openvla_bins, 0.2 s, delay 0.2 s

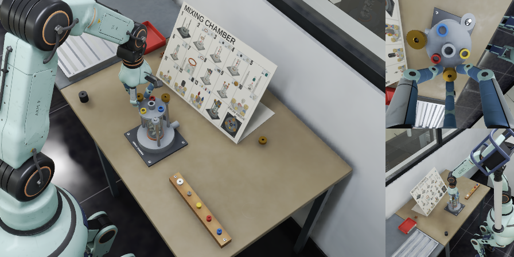R -165 -98 1376, 1 60 80, -93 31 -22, 31, tips 0 -23 146, 20 12 147, -20 12 147. Base. Camera 1235, -1 -59 -81

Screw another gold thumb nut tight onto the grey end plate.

128 128 128 128 128 128 16 128 128 128 127 128 128 128 128 128 128 128 128
